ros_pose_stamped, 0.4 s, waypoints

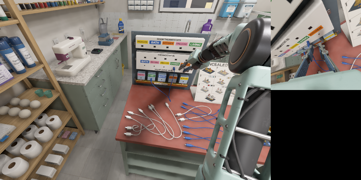R 726 -55 254, 62 26 -74, -10 -91 -40, 23. Base. Camera 4 149 637, 76 13 -64, 17 -99 0
pose: {position: {x: 0.7259, y: -0.0555, z: 0.2538}, orientation: {x: -0.926, y: 0.115, z: -0.311, w: 0.178}}
gripper: {position: 0.0228}
base: {forward: 0.0000, left: 0.0000, turn_left: 0.000}

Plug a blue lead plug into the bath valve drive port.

pose: {position: {x: 0.6665, y: -0.1816, z: 0.1853}, orientation: {x: -0.917, y: 0.280, z: -0.284, w: 0.011}}
base: {forward: 0.0002, left: 0.0000, turn_left: 0.000}
